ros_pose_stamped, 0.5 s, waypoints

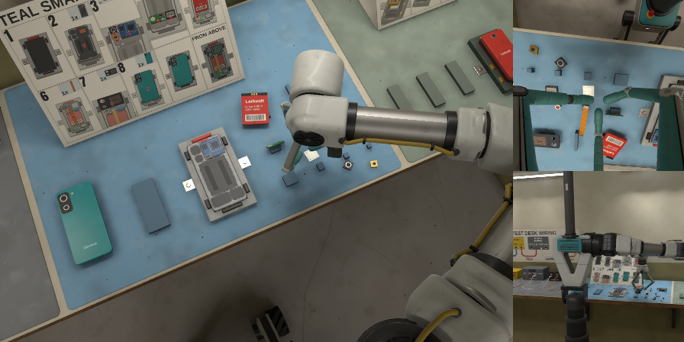R 448 -331 24, 0 0 -100, 42 91 0, 18, tips 0 -15 167, 13 8 168, -13 8 168. Base. Camera 115 -80 993, 33 -14 -93, -42 -91 -1
pose: {position: {x: 0.4476, y: -0.3310, z: 0.0238}, orientation: {x: 0.215, y: 0.977, z: 0.000, w: 0.002}}
gripper: {position: 0.0180}
thumb: {thumb_x: 0.0000, thumb_y: -0.0155, thumb_z: 0.1672}
index: {index_x: 0.0131, index_y: 0.0080, index_z: 0.1675}
middle: {middle_x: -0.0132, middle_y: 0.0078, middle_z: 0.1677}
base: {forward: 0.0000, left: 0.0000, turn_left: 0.000}

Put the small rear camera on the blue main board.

pose: {position: {x: 0.3714, y: -0.4643, z: 0.0189}, orientation: {x: 0.171, y: 0.985, z: 0.003, w: 0.001}}
gripper: {position: 0.0179}
thumb: {thumb_x: 0.0000, thumb_y: -0.0157, thumb_z: 0.1672}
index: {index_x: 0.0128, index_y: 0.0074, index_z: 0.1671}
middle: {middle_x: -0.0135, middle_y: 0.0079, middle_z: 0.1678}
base: {forward: -0.0001, left: 0.0000, turn_left: 0.000}
